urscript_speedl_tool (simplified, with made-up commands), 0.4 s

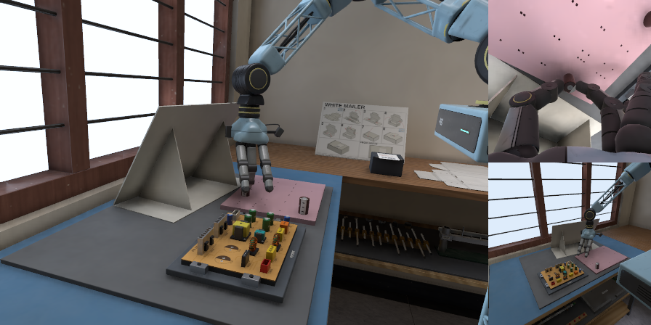R 22 262 888, 2 100 -6, 21 -6 -98, 19, tips 0 -22 175, 30 121 160, 0 21 177, -30 120 161. Base. Camera 330, 1 23 97, 100 -6 0

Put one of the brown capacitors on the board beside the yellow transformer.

speedl(in_tool([0.000, 0.001, -0.036, 0.00, 0.00, 0.00]), a=5)
rq_move(249)
set_thumb([0.000, -0.003, 0.001])
set_index([0.000, -0.022, 0.017])
set_middle([0.000, 0.002, 0.002])
set_ring([0.000, -0.026, 0.018])
set_base([0.000, 0.000, 0.000])
